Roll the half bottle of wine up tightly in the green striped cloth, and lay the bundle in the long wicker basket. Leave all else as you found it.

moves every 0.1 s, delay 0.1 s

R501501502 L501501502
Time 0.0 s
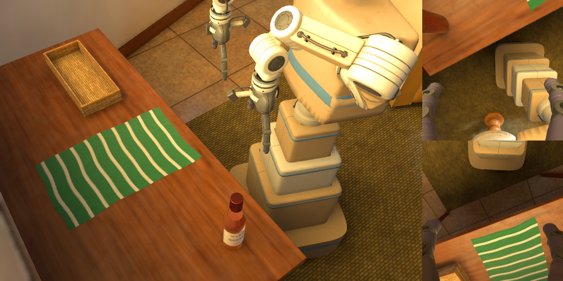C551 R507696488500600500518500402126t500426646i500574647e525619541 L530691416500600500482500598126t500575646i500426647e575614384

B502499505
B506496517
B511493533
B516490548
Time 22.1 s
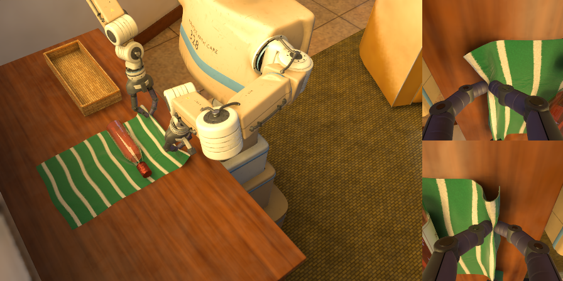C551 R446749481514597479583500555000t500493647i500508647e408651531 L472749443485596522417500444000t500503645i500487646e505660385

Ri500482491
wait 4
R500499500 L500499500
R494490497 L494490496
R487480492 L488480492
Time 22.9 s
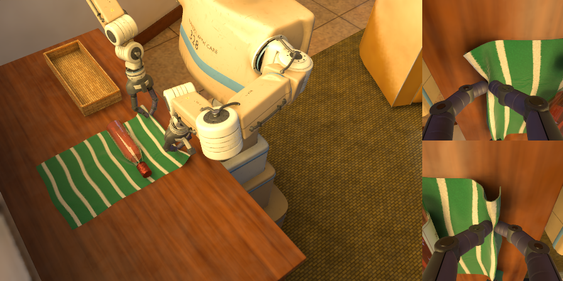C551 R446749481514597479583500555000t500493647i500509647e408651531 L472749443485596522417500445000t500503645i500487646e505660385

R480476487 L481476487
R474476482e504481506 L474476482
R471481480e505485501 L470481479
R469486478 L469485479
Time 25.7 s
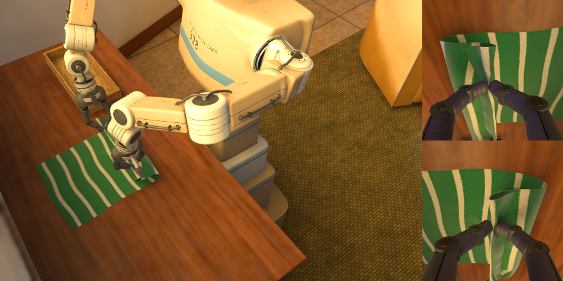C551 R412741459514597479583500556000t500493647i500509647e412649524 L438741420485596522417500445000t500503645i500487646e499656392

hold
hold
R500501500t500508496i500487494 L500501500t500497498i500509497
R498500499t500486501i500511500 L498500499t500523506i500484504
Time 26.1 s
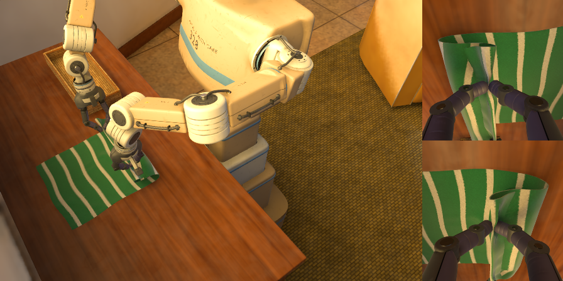C551 R412741458514597479583500555000t500493647i500509647e412649524 L437741420485596522417500444000t500503645i500487646e498656392

R497497498t500464501i500538501 L497497498t500553504i500455503
R498493498499500500500t500458501i500545501 L498492496t500557501i500445501
R507490498497500501500i500538499 L505487491502500502500i500459497
R519489497494499501500t500481497 L514484485506500504500t500521495
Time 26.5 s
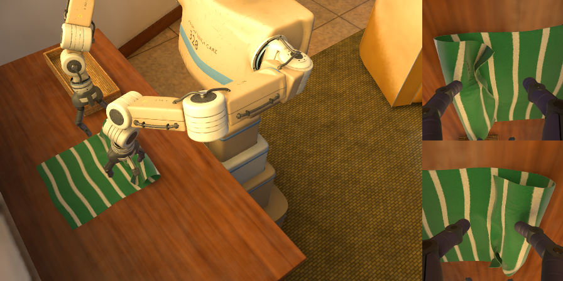C551 R410739457514597478583500555070t500457648i500543649e412649523 L436738418485596522417500445094t500555650i500444650e498655393

R535495494490499502500i500508498e495494512 L527486473511500507500t500510497e544497465
R547503491486499502500e494501511 L536489462515500510500
R544505492486499502500 L541492457516500512500
R534504494489499501500 L540493458516500511500
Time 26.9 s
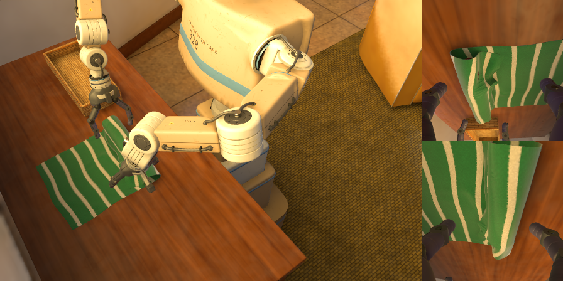C551 R425737454511592463582512556095t500444646i500556647e410647528 L447732406474589538417499444119t500569646i500433647e515654378

R518502498494500501500 L532495467514501509500t500499500
L524496475511500507500
L512498488
L504499497502500501500
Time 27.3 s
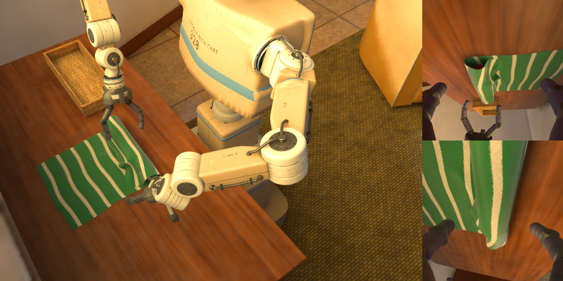C551 R432738452510590457582518555095t500444646i500556647e410649529 L459730392464577553417499444119t500568646i500433647e537660369

hold
hold
R501501501 L501501501
hold
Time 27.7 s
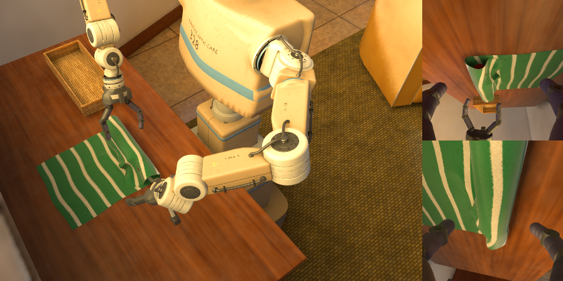C551 R432738452510590457582517555095t500444646i500556647e409649529 L459729392464576554417499445119t500568646i500433647e538660369

R500509501t500515500i500488500
R498523500498499502500
R497533499497499504500t500512500i500488500
R497533500497499504500i500488500
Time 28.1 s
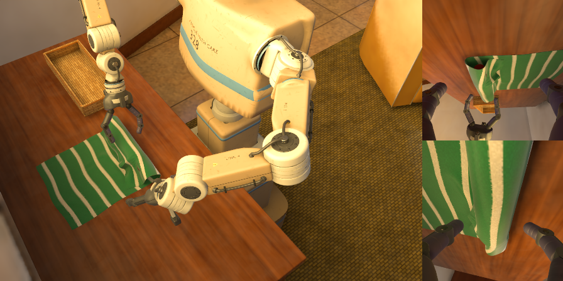C551 R431744452509589456581519555073t500457646i500546647e409652528 L459730392464576554417500444119t500568646i500433647e538660369

R498526501498500503500i500488500
R499516501498500502500t500502500i500489500
R500508501t500510500i500495500
Rt500506500i500499500
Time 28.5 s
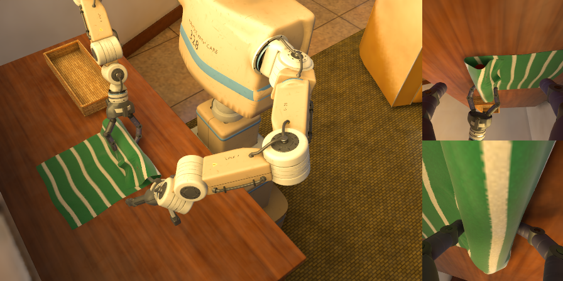C551 R430753451506588453580524555060t500459646i500535647e408660526 L459730392464576554417500444119t500568646i500433647e538660369

Rt500509499i500485497
Rt500518496i500471492
Rt500526493i500461486
R500502502i500462487
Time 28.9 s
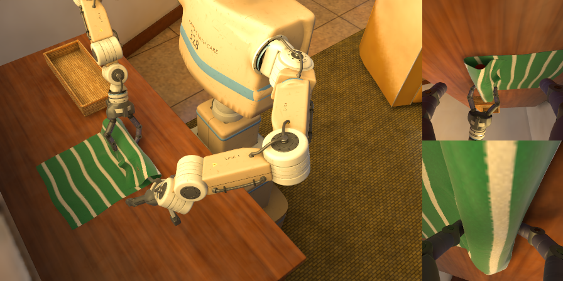C551 R430753451506588453580524555058t500461646i500535646e408661526 L459730392464576554417500444119t500568646i500433647e538660369

R503500504
R510495509501501500500
R520491515501501498500e501488501
R530491520502501496500e502487500
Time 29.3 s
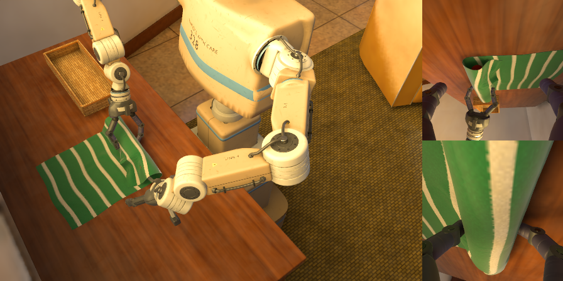C551 R433752453505589454580523555058t500461646i500536646e408660527 L459730392464576554417500445119t500568646i500433647e538660369

R537492526503501495500i500461487
R539496528504500494500
R539498529504499493500
R539500529505500493500
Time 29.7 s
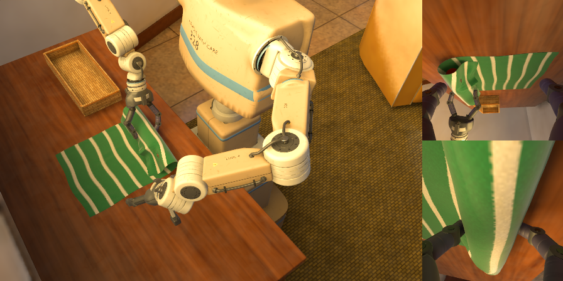C551 R448750463512590457582515555058t500461646i500536647e409657527 L459729392464576554417500444119t500568646i500433647e539660369

R535500525505500493500e503497495
R525500518506500492500e501498499
R514501511506500491500e499500503
R508501507506500490500e497499506
